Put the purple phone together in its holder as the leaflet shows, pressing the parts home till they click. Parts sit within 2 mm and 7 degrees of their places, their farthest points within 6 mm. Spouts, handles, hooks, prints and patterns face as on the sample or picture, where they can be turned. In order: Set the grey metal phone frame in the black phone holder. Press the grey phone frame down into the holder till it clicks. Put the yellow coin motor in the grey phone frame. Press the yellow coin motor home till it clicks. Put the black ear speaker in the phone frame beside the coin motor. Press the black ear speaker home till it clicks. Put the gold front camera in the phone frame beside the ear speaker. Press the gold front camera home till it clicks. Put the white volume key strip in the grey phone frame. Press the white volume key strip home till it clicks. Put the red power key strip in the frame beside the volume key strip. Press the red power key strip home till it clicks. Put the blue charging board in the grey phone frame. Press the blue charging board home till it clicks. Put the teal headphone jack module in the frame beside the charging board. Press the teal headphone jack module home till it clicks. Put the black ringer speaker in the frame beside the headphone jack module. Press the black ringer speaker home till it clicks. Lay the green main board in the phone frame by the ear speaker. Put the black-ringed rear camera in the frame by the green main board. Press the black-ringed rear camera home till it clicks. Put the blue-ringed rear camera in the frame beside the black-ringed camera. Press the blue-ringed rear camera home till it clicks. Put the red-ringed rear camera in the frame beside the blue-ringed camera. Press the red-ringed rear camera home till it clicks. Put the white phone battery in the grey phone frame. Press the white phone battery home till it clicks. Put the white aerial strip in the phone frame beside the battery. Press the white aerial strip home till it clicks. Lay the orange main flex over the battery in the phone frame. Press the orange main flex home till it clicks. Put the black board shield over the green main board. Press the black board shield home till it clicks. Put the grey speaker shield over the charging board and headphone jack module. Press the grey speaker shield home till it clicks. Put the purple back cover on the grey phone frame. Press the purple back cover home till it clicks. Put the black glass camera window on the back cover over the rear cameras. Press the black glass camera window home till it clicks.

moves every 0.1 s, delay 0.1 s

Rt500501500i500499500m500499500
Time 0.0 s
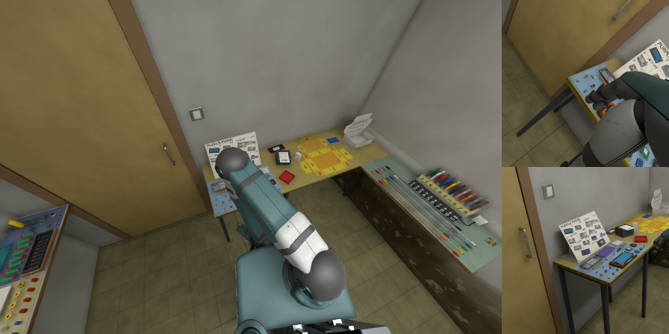C551 R495723314500600500435500576096t515488623i521606624m504606625e490592326 E494551

R490499507500499500500t500505501i500495501m500495500
R475499518500497500500i500493501
R463497521500495500500t500506501m500495500
R458496516500493500500t500503501i500499500m500499500
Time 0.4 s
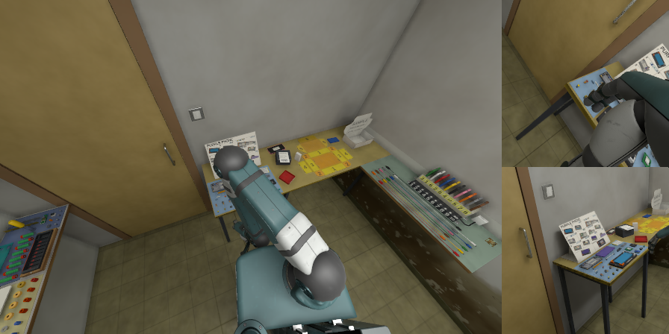C551 R488723319500600500433500574093t515493624i521599625m504602625e489589325 E494551

R457494508500491500500t500510501i500495501m500497500
R456493500500490500500t500501500i500499500m500499500
R454492491500489500500t500506501i500495501m500497500
R454491484500488500500t500496499i500502499m500499500
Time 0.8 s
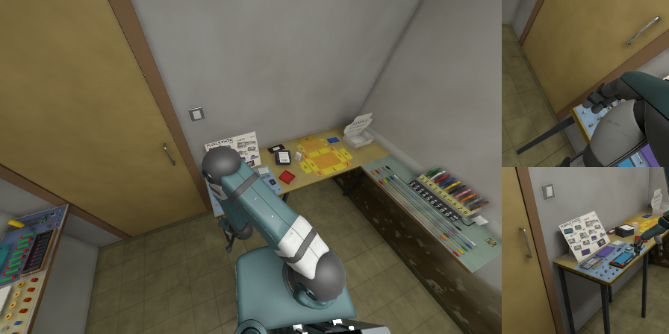C551 R470720321500600500424500565084t515499625i521596626m504599625e485581316 E494551

R455491476500487500500m500499500
R457490470500486501500
R460490464500486501500
R463490459500486500500
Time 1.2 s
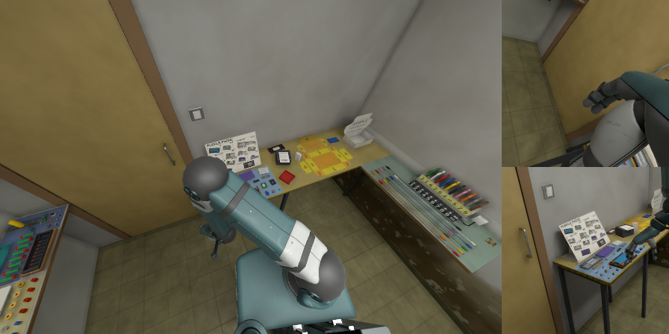C551 R451716311500600500413500548087t515496624i521598625m504598625e479576302 E494551

R467491454500485500500
R471491451500485501500
R476492449500486501500
R480492448499486500500
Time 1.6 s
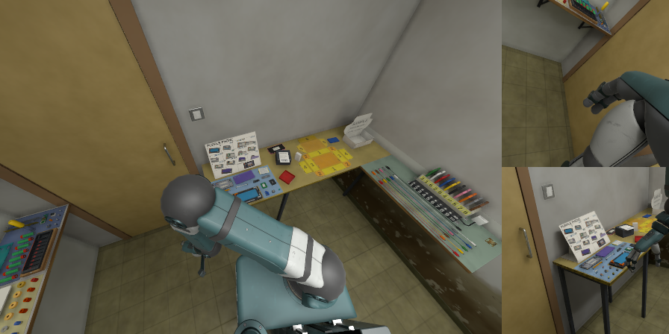C551 R438712292500600500404500528087t515496624i521598625m504598625e474572287 E494551

R485493449499487500500
R490494451500488500500
R494495454500488500500
R497497457500489500500
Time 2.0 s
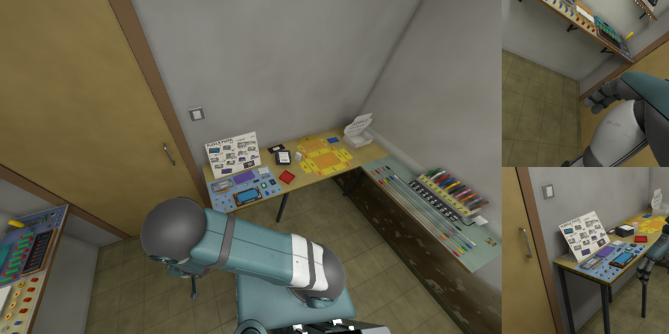C551 R432710271500600500400500509087t515496624i521598625m504598625e472570273 E494551

R499499469499493501500
hold
R501500496
hold
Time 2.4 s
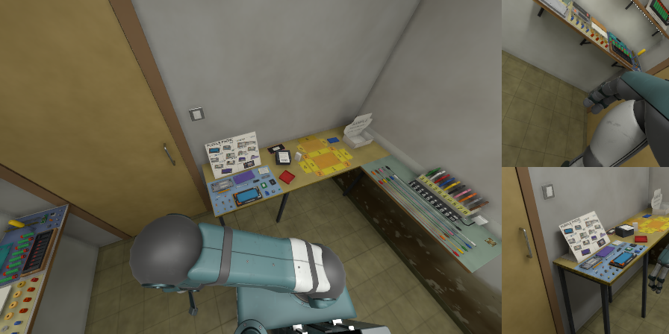C551 R432709262500600500400500501087t515496624i521598625m504598625e472569265 E494551

hold
hold
hold
B502500495
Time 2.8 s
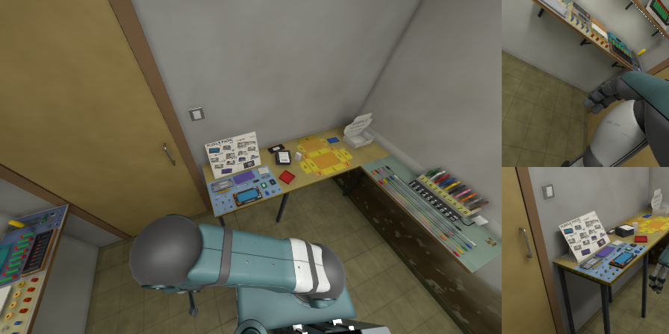C551 R432709261500600500400500501087t515496624i521598625m504598625e472569265 E494551

B506500487
B510500478
R500500503 B514500470
B517499462
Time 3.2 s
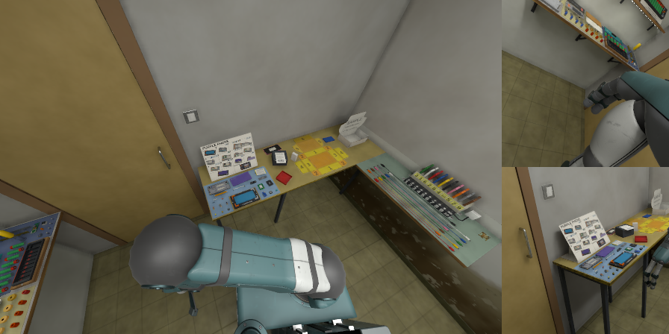C551 R432709261500600500400500501087t515496624i521598625m504598625e472569264 E494551

B520499454
B524499448
B527499442
B529498436
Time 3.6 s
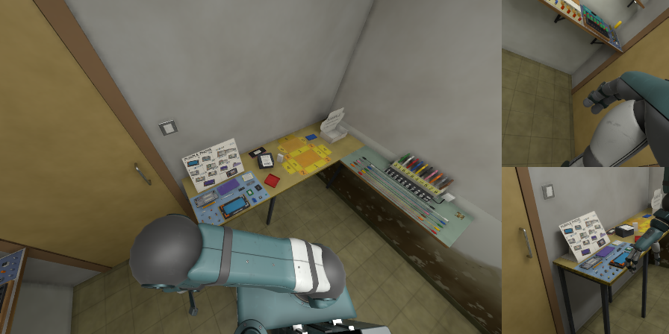C550 R432709262500600500400500501087t515496624i521598625m504598625e472569263 E494551

B531498430
R501499501 B534498427
B536497423
B537497420
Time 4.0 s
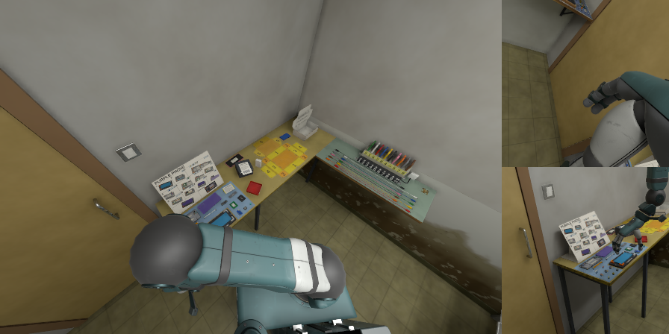C551 R432709262500600500400500501087t515496624i521598625m504598625e472569261 E494551

R501500501500500500500 B537497419
B538497419
B538497417
B537497418
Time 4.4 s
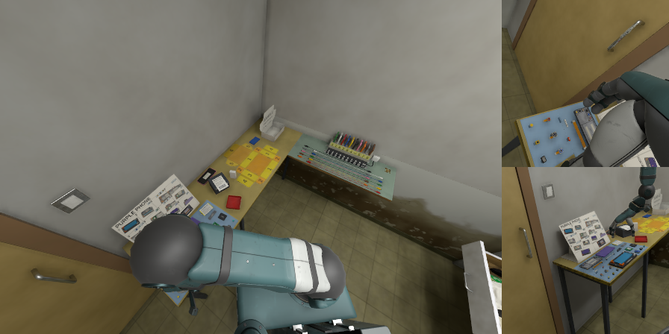C551 R432709262500600500400500501087t515496624i521598625m504598625e472569261 E494551

B537497419
B536497423
B534497426
B532497431
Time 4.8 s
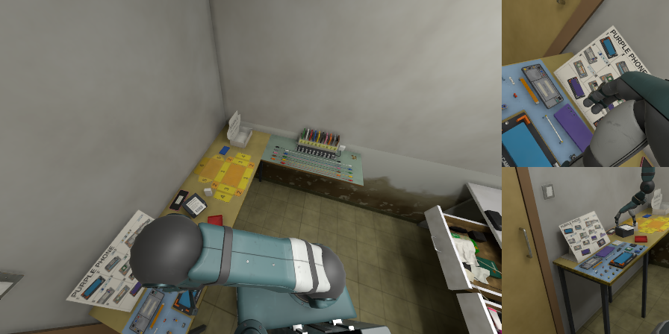C551 R432709262500600500400500501087t515496624i521598625m504598625e472569261 E494551

B530498436
B528498441
B525498446
B521498453
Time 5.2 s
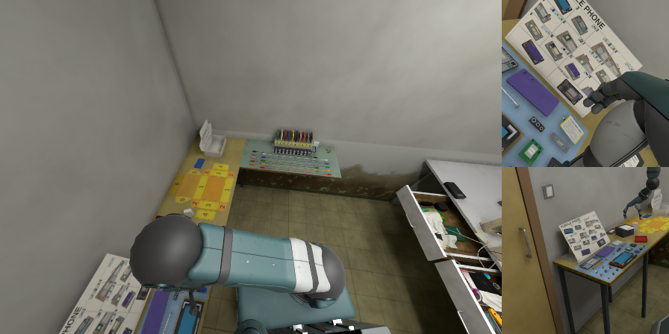C551 R432709262500600500400500501087t515496624i521598625m504598625e472569262 E494551

R500500499 B518499462
B514499469
B511499476
B507499483
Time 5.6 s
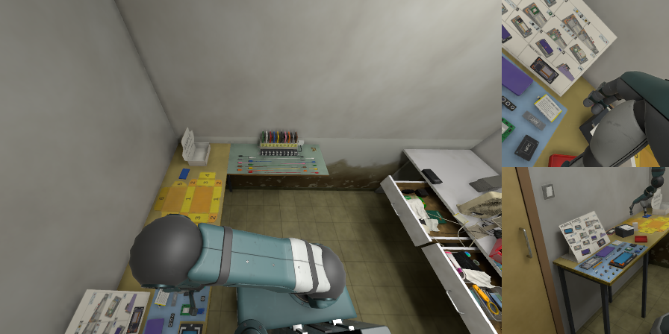C551 R432709261500600500400500501087t515496624i521598625m504598625e472569264 E494551

R501499499 B503499492
B497499497
R500500498 B488499498
B478499497
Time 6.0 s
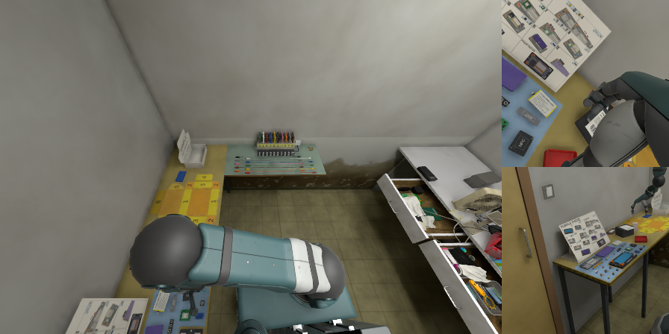C551 R432709261500600500400500501087t515496624i521598625m504598625e472569265 E494551

B468499495
B459500492
B451500492
B444500494
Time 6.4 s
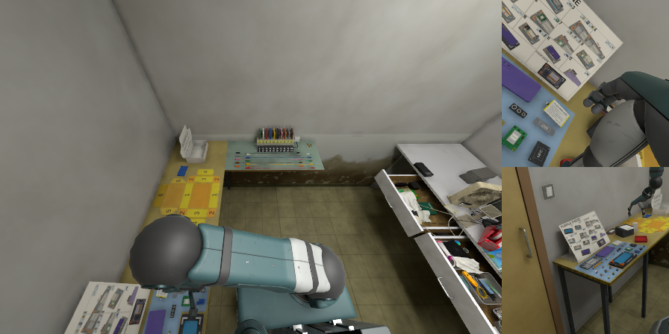C551 R432709261500600500400500501087t515496624i521598625m504598625e472569267 E494551

B439500495
B435501494
B432501494
B430501496
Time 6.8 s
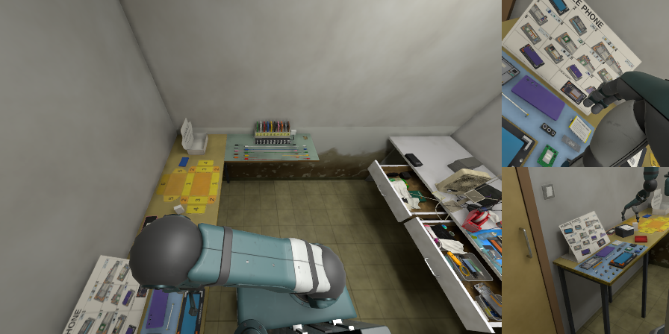C551 R432709261500600500400500501087t515496624i521598625m504598625e472569268 E494551

B431501498
B433501498
B436501498
B440501499
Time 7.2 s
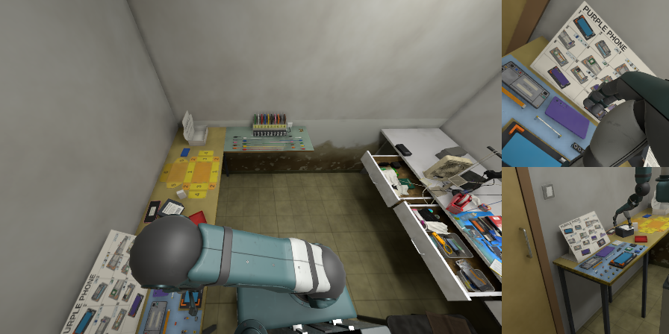C551 R432709261500600500400500501087t515496624i521598625m504598625e472569269 E494551

B447501500
B454501500
B462501501
B470501502
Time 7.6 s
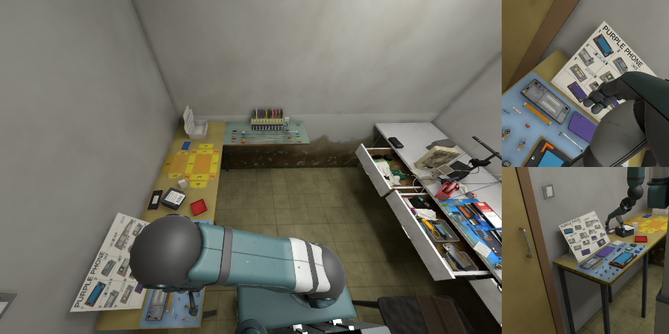C550 R432709262500600500400500501087t515496624i521598625m504598625e472569268 E494551

B480501502
B491501502
hold
hold
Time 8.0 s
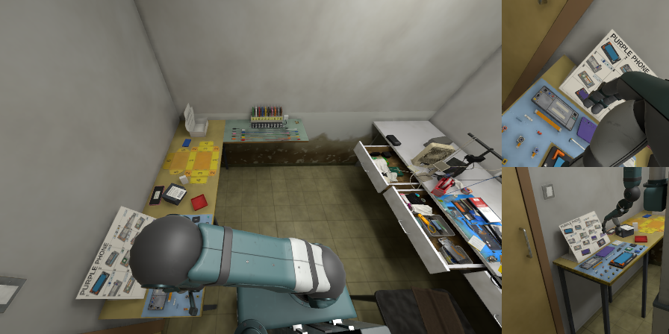C550 R432709262500600500400500501087t515496624i521598625m504598625e472569266 E494551

hold
hold
hold
hold
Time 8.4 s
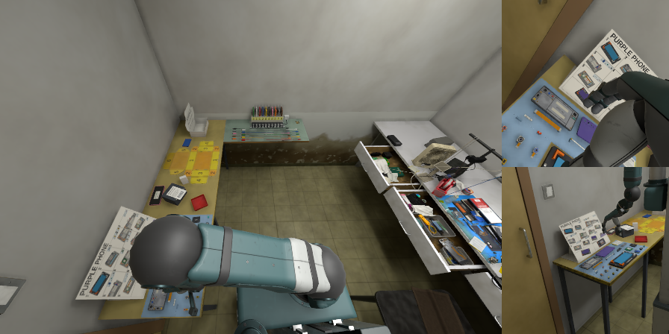C551 R432709261500600500400500501087t515496624i521598625m504598625e472569265 E494551

hold
hold
hold
B500500500 E503500
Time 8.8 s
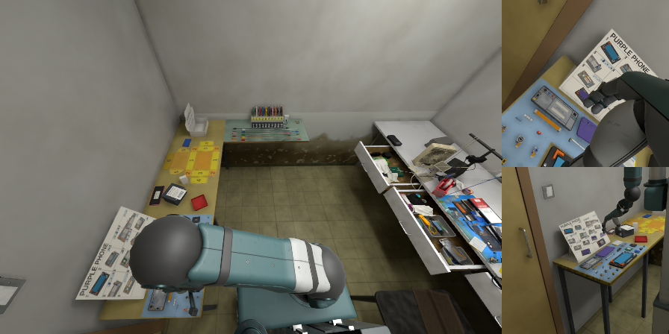C551 R432709261500600500400500501087t515496624i521598625m504598625e472569265 E494551

E516502
E539506
E568510
E597514
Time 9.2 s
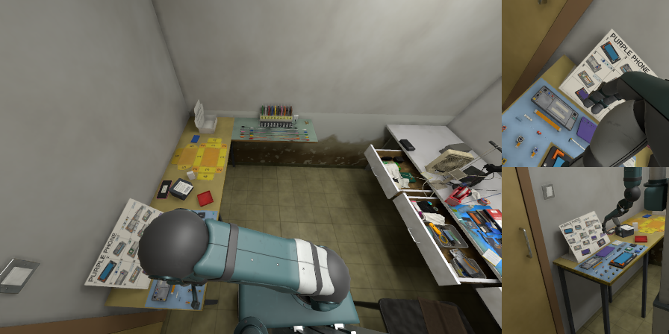C551 R435709268500600500400500510087t515496624i521598625m504598625e475569268 E500552

E623517
E644520
E660523
E668524
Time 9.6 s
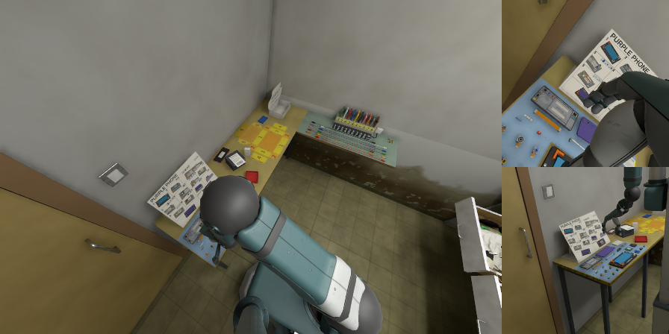C556 R463707298500600500419500559087t515496624i521598625m504598625e498567277 E530556

E670524
E664523
E652522
E632519
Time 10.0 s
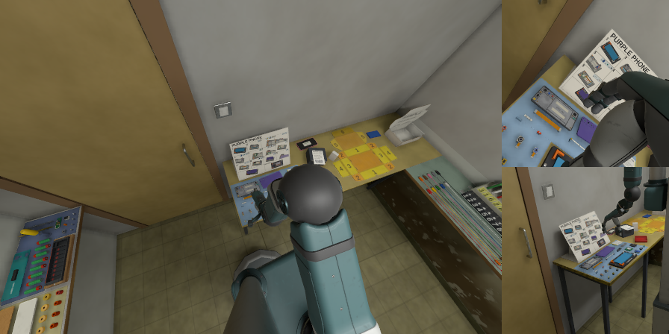C561 R517706309500600500478500598087t515496624i521598625m504598625e530566271 E571562

E608516
E579511
E548507
hold
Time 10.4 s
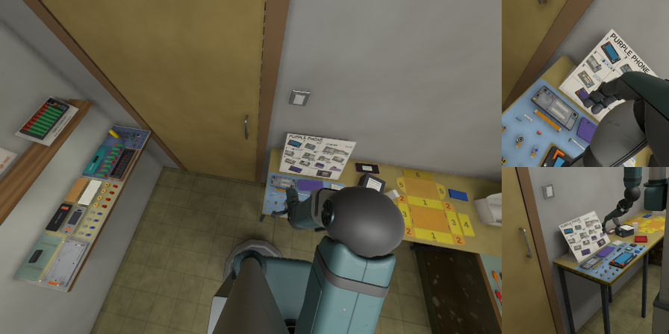C565 R549705296500600500523500597087t515496624i521598625m504598625e544564256 E597565

hold
hold
hold
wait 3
R500503500
